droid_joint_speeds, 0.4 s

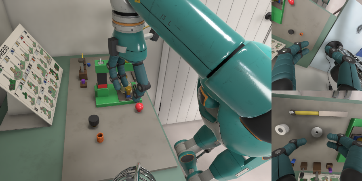R joints 118 103 -84 114 104 -86 -62, 450 -374 72, 0 0 -100, -15 99 0, 51, tips 0 -35 134, 12 33 132, -12 33 132. L joints 151 64 -80 78 120 -115 -10, 501 177 324, -3 -2 -100, -44 90 -1, 43, tips 0 31 145, 12 -30 147, -12 -29 146. Torso joints 338. Base. Camera 565 535 599, -18 -78 -61, -98 18 5

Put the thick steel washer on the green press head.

[-0.06, -0.01, -0.02, 0.02, -0.04, 0.07, -0.01, 0.60, 0.000, 0.000, 0.000, 0.000, 0.003, 0.000, 0.000, 0.000, 0.000, 0.00, 0.00, 0.00, 0.00, 0.00, 0.00, 0.00, 0.66, 0.000, 0.000, 0.000, 0.000, 0.000, 0.000, 0.000, 0.000, 0.000, 0.000, 0.000, 0.000, 0.000]
